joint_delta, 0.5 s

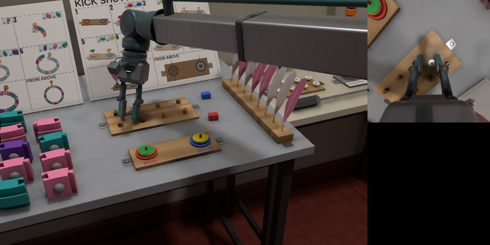R joints -24 81 262 240 20 -89 63, 855 448 34, -27 26 -93, 66 75 2, 27. Torso joints 691. Base. Camera -84 603 585, 81 -26 -53, -33 -94 -3

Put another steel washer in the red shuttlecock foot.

R555470501501743523627500 B500500500
